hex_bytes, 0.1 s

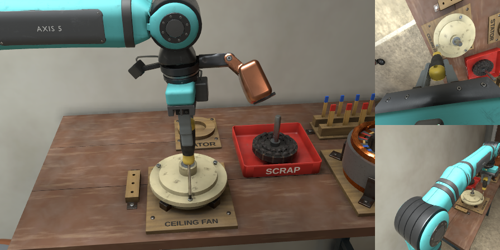R -10 411 617, 7 100 -1, 7 0 100, 31. Camera 639, -1 53 84, 100 3 0

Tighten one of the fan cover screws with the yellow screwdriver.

800800800800800800CD9
